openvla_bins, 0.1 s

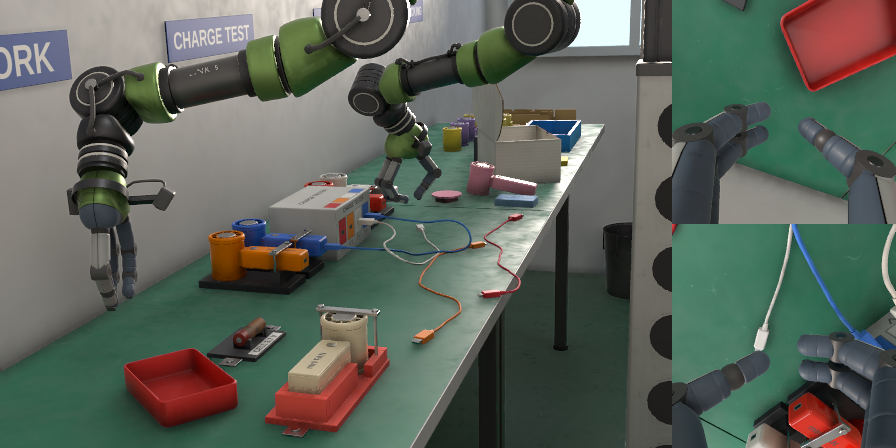R 143 -44 1780, 7 96 25, -88 18 -44, 21, tips 0 -20 129, 12 18 130, -12 19 130. L -275 84 1141, 6 97 25, -1 25 -97, 24, tips 0 21 146, 12 -20 146, -12 -21 147. Base. Camera 1263, -5 -97 -24

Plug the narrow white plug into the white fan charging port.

131 131 133 129 141 131 43 128 128 128 128 128 128 128 128 128 128 128 128 128 128 128 50 128 128 128 128 128 128 128 128 128 128 128 128
